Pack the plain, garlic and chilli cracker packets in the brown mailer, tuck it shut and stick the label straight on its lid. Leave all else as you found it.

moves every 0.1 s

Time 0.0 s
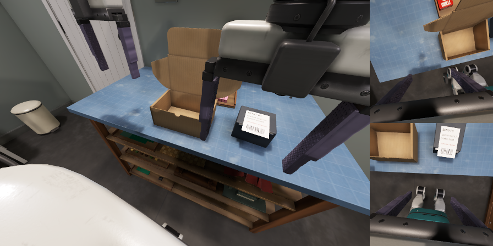C543 R524550282500600500588500452128e589496245 L449540348500600500588500452128e399493296 E528543

R500500500500500500467 L500500500500500500460
R505500499501501499500 L502503499501500499460
R514500498502503498500 L506507497503499498460
R527500496503505497500 L511513493507499497500
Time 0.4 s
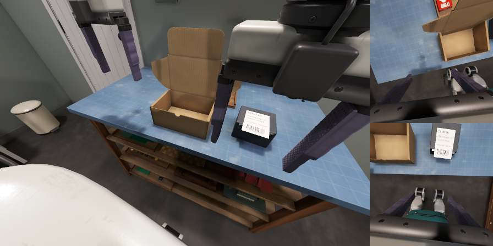C543 R528550281502600502586499449097e590496244 L451543347502600504588500453118e398494295 E528543

R541500494505507496500 L516520490510498496500
R550499493506509495500 L521525488512498494460
R554499492506510494500 L523528487513498494460
R556500492506511493500e527503464 L524527491513498493460
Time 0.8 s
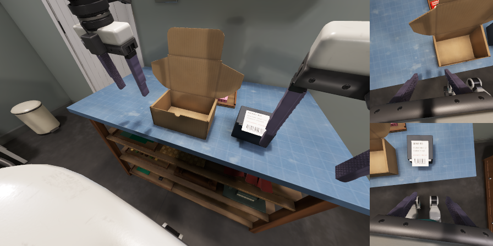C543 R550550278510599510578498438095e603498232 L460554342509597523590502456088e389500292 E528543

R557500492507511493500 L525525497513497493460
R556499492507510493500 L525521506513497493465
R556499491506510493500e518506461 L524515518513498493500
R556499491506510493500e515504458 L520509525512498494500
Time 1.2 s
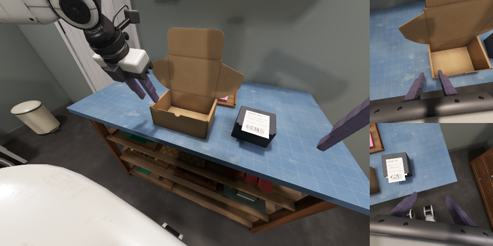C543 R575549274522596517567498426095e613501214 L470562347518589542591500460046e387503292 E528543

R556498491507511493500e514510461 L515504525510499495500
R555499492507511493500e513515467 L510500519507499497500
R552499492506510493500 L505499512504499498500
R542499493504507495500 L502499506
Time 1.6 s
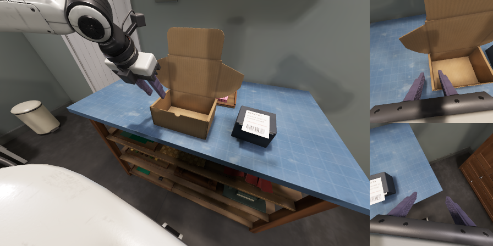C543 R598549270534591522555500417095e619507198 L474562354521584550592500461046e390502294 E528543

R530499495503505496500 L500500503
R517499497502503497500
R507500499
hold
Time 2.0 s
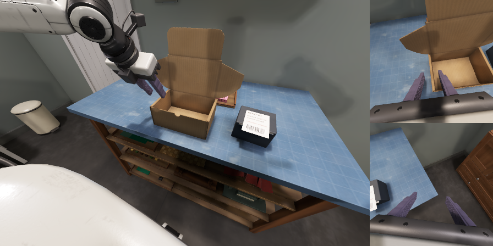C543 R605549269537590523552500415095e620511194 L474562354521584550592500461046e390502294 E528543

hold
hold
L500505500
L501511501
L502519503
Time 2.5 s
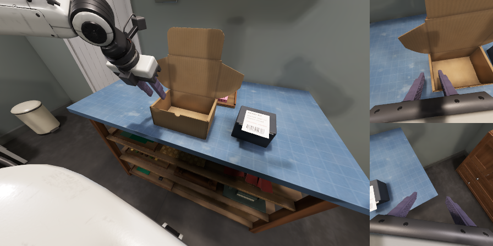C543 R605549269538590523552500415095e620511194 L474565355521584550592500461046e390503295 E528543

L502524505501501500500
L501523504
L501518503
L501511502
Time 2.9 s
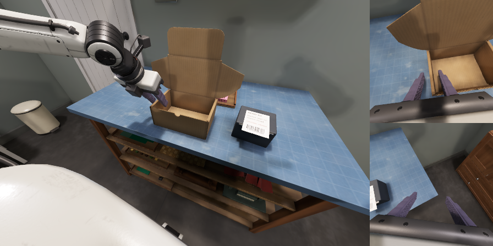C543 R605549269538590523552500415095e620511194 L475574356521584550592500460046e391504298 E528543

L501505501
hold
hold
L499500500500500500462
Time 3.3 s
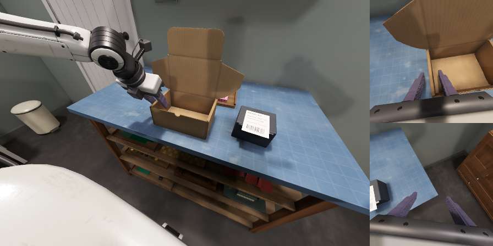C543 R605549269538590523552500415095e620511194 L475575356522584550592500460046e391504298 E528543

hold
L500500500
hold
hold
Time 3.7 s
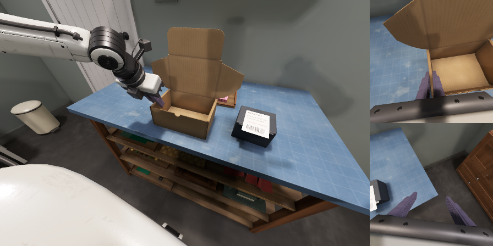C543 R605549269538590523552500415095e620511194 L475575356522584550592500460009e391505298 E528543

hold
hold
L497498501500499500500
L492497502500498500500
L481497506500495500500
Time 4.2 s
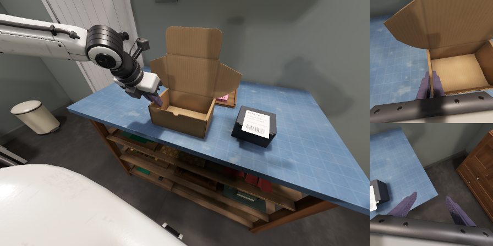C543 R605549269537590523552500415095e620511194 L473575357520584551593500462009e390505298 E528543

L469497510500493500500
L458497513500491499500
L454499513500489499500e474547490
L462500511500491500500e482545495
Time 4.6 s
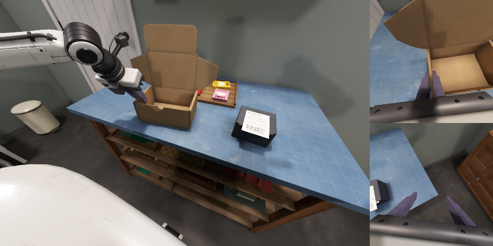C543 R605549269537590523552500415095e621511194 L455574363514584553597499475009e380520293 E528543

L472500509500493501500
L477500507500494501500e493524497
L477500506500495500500e494504490
L473500508500494500500e493482481
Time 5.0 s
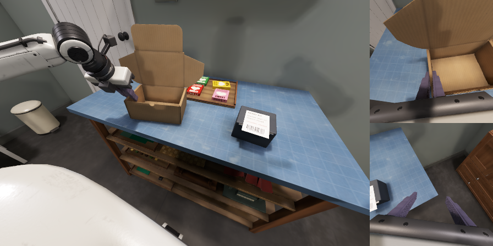C543 R605549269537590523552500415095e620511194 L445574366509584553599500483009e376530291 E528543

L463500511501491500500e494469474
L464501510500491500500
L474501508500494500500
L486502505500497500500
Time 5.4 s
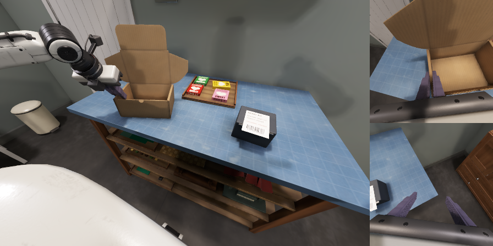C543 R605549269537590523552500415095e620511194 L431575370503584554600500494009e374521283 E528543

L494502502
L499501500500499500527
L500501500
hold
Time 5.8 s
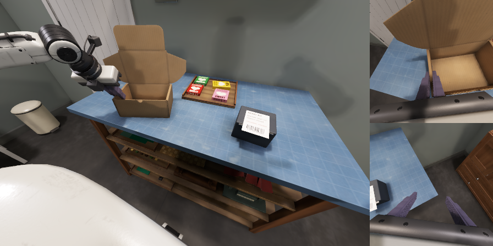C543 R605549269538590523552500415095e620511194 L431575371503584554600500495009e374520282 E528543

hold
hold
hold
L500496499
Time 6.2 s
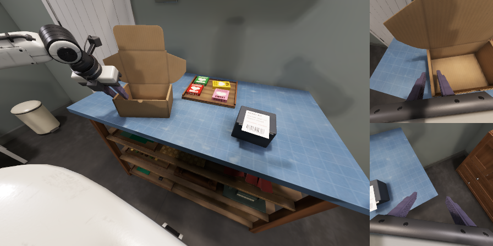C543 R605549269538590523552500415095e620511194 L431575371503584554600500495036e374520282 E528543

L500488498
L497477498500501499500
L492467500499503497500
L484462505499506494526
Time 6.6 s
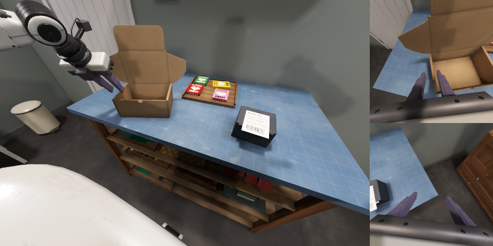C543 R605549269537590523552500415095e620511194 L428564370507584553600497492036e374519280 E528543

L476462511498510491500
L471464515497512488500
L469466518496512488500
L473470517497510490500
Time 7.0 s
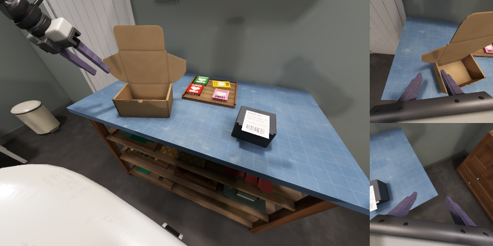C543 R605549269537590523552500415095e620511194 L416548377531583546595479475062e373523280 E528543

L478477513498508492500
L484484508499505495500
L491492505499502498500
hold
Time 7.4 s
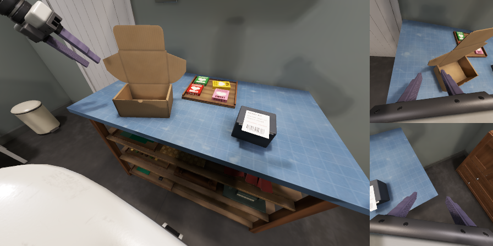C543 R605549269538590523552500415095e620511194 L410542380540582541591471470062e375525287 E528543

L499499501
hold
hold
hold
B497500505
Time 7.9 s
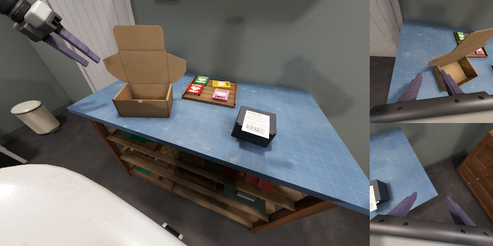C543 R605549269537590523552500415095e620511194 L410542380539582542591472470062e375524288 E528543

B489500518
L498500499 B479499535
L497499498 B470499551
R499499500 B464498560
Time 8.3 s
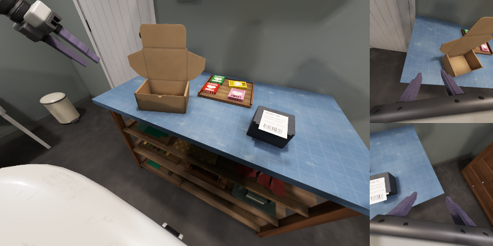C543 R605549269537590523552500415095e621511193 L410542380539582542591472470062e378524292 E528543

L499500499 B463498561
B467498555
B474499543
B485500526
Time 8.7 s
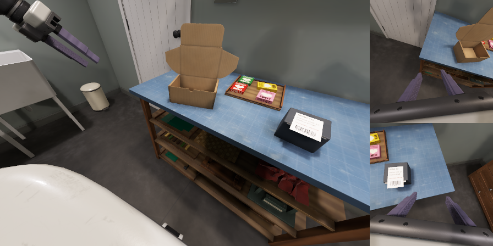C543 R605549269538590523552500415095e621511194 L410542380539582542591472470062e377525290 E528543

L502500501 B497500511
R502501500 L503501502 B511500512
L502501502 B523500526
R500501502 L499501501 B535501543
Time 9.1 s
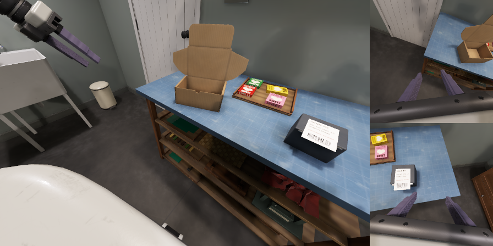C543 R605549269538590523552500415095e619511190 L410542381539582542591472470062e376524288 E528543

B544502556
L499501500 B550503565
R500500501 L499501500 B552503568
B552503567
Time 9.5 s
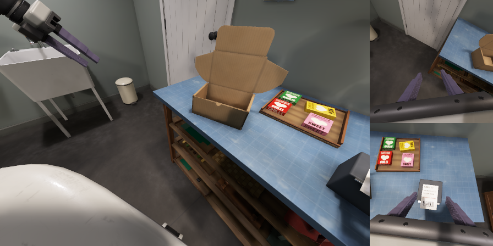C543 R605549269537590523552500415095e618511188 L410542380539582542591472470062e376525288 E528543

B548503562
B541503553
B531502541
L500499499 B519501526
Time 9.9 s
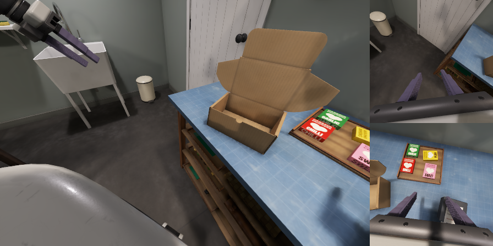C543 R605549269537590522552500415095e620510192 L410542380539582542591472470062e375525287 E528543

L501499500 B507500510
R500499497 L501499500
hold
R500500500
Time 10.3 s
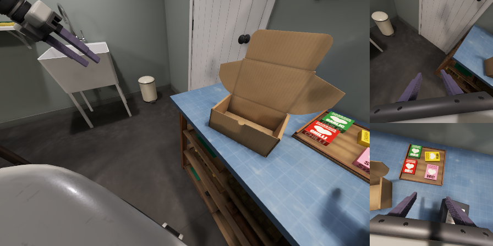C543 R605549269538590523552500415095e620511194 L410542381539582542591472470062e375524288 E528543

hold
hold
hold
E490500
E465499
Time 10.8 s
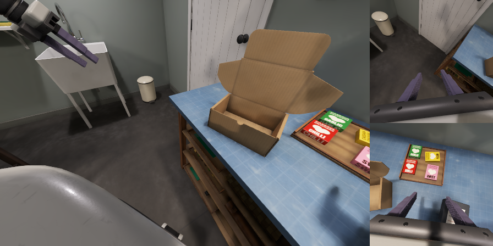C543 R604549271537590524554500416095e621511197 L407542379538582543592472472062e374524285 E527543

E431497
E401496
E384496
E386496
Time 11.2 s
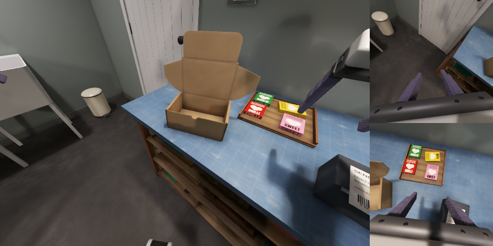C542 R578549310524590537583500445095e624511249 L354542329518582555595472511062e362524230 E503542

E406497
E440498
hold
hold
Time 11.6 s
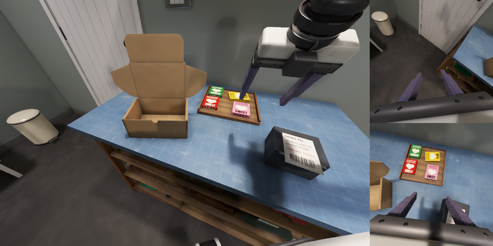C542 R554549328514590542595500468095e614511281 L333543288503582557589472536062e367525194 E488541

hold
hold
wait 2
R502503507500499500521
R504507517
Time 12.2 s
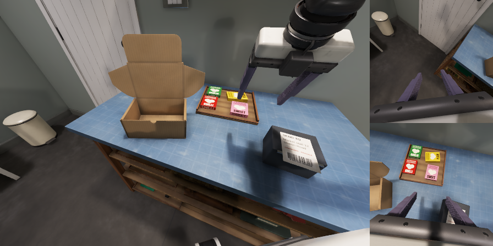C542 R554550329513590542595500470095e614512282 L333543287502582557589472536062e367525193 E487541

R507512530500498500500
R509516540501497500500
R511519546501497500500
R512520549501497499500
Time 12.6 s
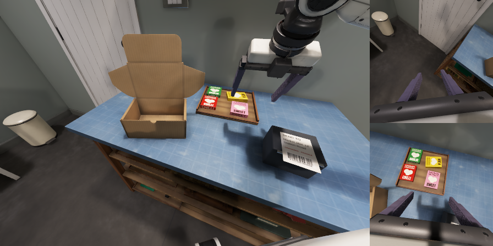C542 R558556345512590542596500473116e615517284 L333543286502582557589472536062e367525193 E487541

R512521550502496499500e497508507
R512520550502496500500e496506507
R512520550502497500500
R512520551502497500500
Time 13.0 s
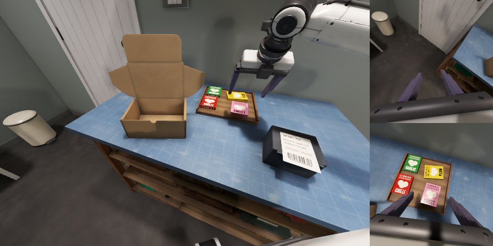C542 R564565367510589544597500478116e612520288 L333543287502582557589472536062e367525193 E487541

R512520551502496500500
R511519550502496500500
R510518544502497499500
R508514536502498499500e485504513
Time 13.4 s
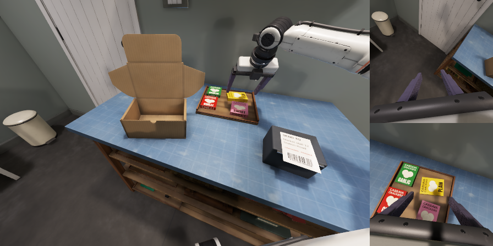C542 R569574388508589545598500483116e606524295 L333543286502582557589472536062e367525193 E487541

R505509524501498500500e489500508
R502504514e493501505
R500501506
R500500502
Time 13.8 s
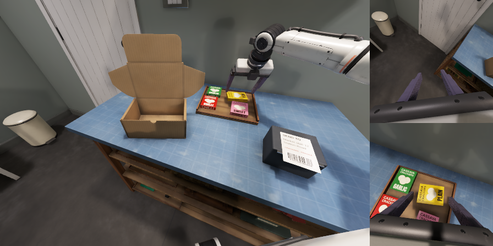C542 R571577395507589546599500484116e602525298 L333543287502582557589472536062e367525193 E487541

hold
hold
R500503504
R501507507
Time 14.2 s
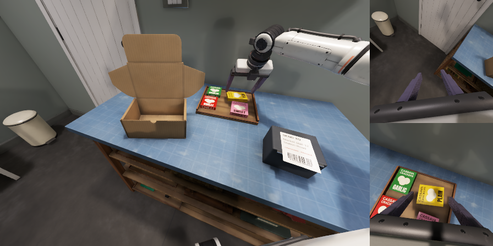C542 R571578396507588546599500484116e602525299 L333543287502582557589472536062e367525193 E487541

R501513509501499500500
R500517509
R500517506
R500516502
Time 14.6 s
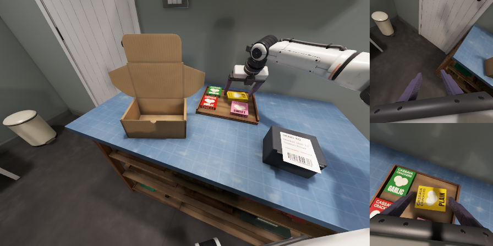C542 R571585399507588547599500485116e600528300 L333543286502582557589472536062e367525193 E487541

R501511500
R501507499
hold
hold
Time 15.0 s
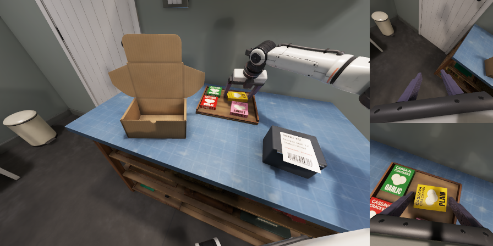C542 R571587399507588547599500485116e601529300 L333543286502582557589472536062e367525193 E487541

hold
R499500500500500500476
hold
hold
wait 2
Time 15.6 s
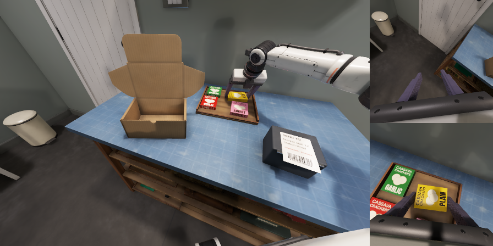C542 R571587399507588547599500485099e601529300 L333543286502582557589472536062e367525193 E487541

hold
R500497500
R500491500
R500486501
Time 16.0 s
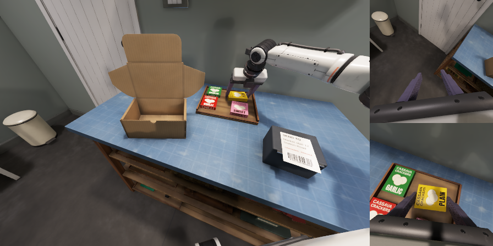C542 R571586399507588547599500485096e601529300 L333543286502582557589472536062e367525193 E487541

R500486500
R500490500
R501495500
hold
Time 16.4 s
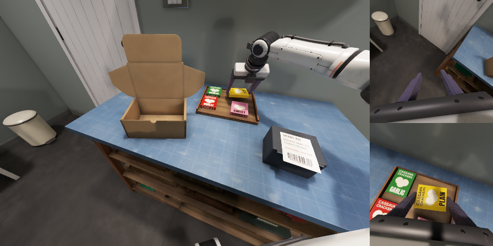C542 R571581399507588547599500485096e600527300 L333543286502582557589472536062e367525193 E487541

hold
hold
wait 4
R496497493 L505504504503501500500
R492495485500499500500 L511507509505502500500
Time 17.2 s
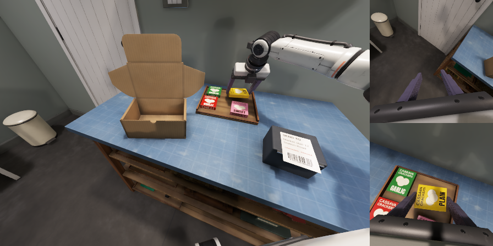C542 R570581397507588547599500485096e601527300 L334544288503580560589471534062e366527193 E487541

R488493479e510493492 L516509515507504499500e502508489
R486493477e509491491 L519511516509504499500
R485492476 L519512515509504499500
R482490470499499500500 L524515519511505498500
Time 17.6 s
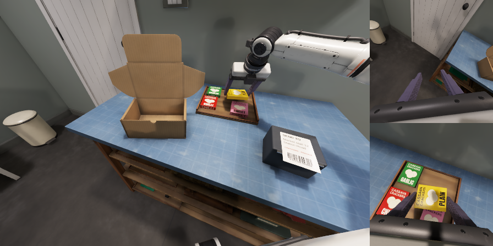C542 R564577387507588547599500486096e605524296 L343549295508572569591466525062e368528187 E487541

R477488461499498500500 L531518526514507498500
R473486455 L537515529513508499500
R472485453499499501500 L540509530508508500500
R471486454499498501500 L543503531502509500500
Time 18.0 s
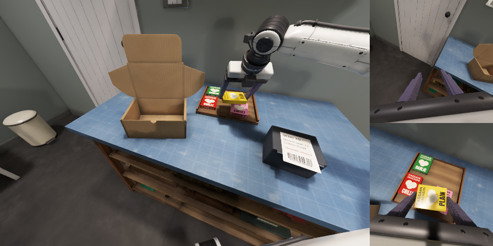C542 R552571367505588547599500488096e609522292 L359554307518561577592462509062e369530184 E487541

R470486455e497486497 L545497532497510501500
R466486458499499500500 L545494532495510502500
R463487461499498500500 L544493532495509503500
R458488466 L543492532495509503500
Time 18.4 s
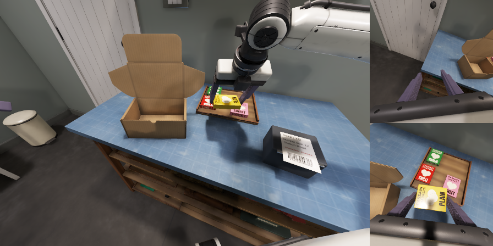C542 R537565350504588548600500491096e606516293 L379551321526567570594466498062e363542205 E487541

R453489473 L544491532495509503500
R448491481499498500500e459480516 L545492532494510503500
R446493489e455481515 L546492532494510503500e513497563
R446495496499498501500e452486514 L546492532495509502500e517488555
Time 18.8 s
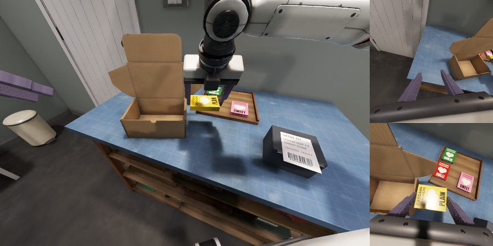C542 R514561343504588547600499492096e588508299 L399548335532574559594469487062e367548236 E487541

R445496501e450491513 L545492532495509502500e521486552
R444498505500498501500e449494510 L544493532495510503500
R444499507 L544492532495510503500
R447503508501498501500 L540492528496508502500
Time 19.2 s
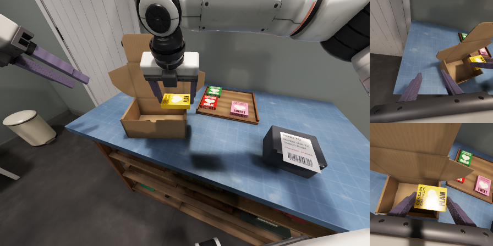C542 R490561345503589546600500494096e565505304 L419544348537580547593471476062e379541259 E487541

R451509508 L533494523497507502500
R461520508501498501500 L522496516498505501500
R473532508 L511498509499502501500
R486539507e488516506 L504499503
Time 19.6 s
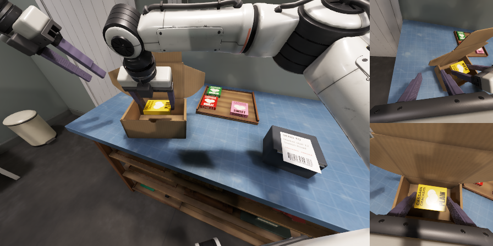C542 R475571348502588547600500496096e549510307 L427543354538582542592472471062e388535269 E487541

R495541505e495516506
R500537502e499516506 L500500500500500499500
R501530502e500514505
R500520501
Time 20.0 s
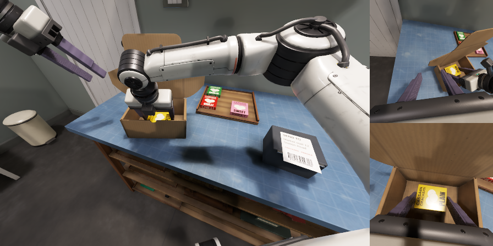C542 R474586350501588547600500496096e548516309 L427543354539582542591472471062e388535269 E487541

R500511500500500500518
R500504500
hold
hold
